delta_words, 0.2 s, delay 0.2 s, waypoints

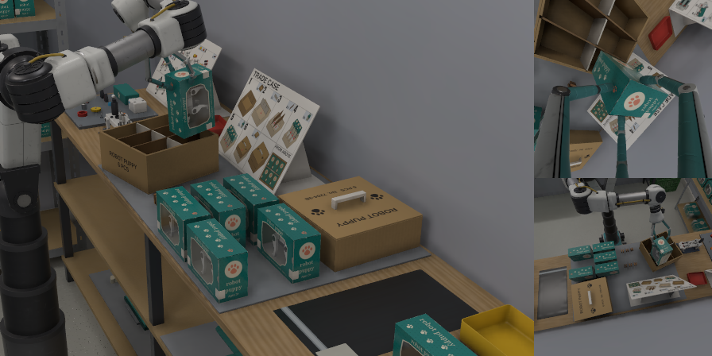R -255 728 2302, 37 83 41, 65 -55 52, 64, tips 0 -26 197, 40 18 199, -40 20 199. Base. Camera 1044, 0 41 91, 100 -1 0

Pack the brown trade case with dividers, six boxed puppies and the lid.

R right 1 down 17 near 1 tipleft 1 close 14t500504499i471494495m529494495 B500499500
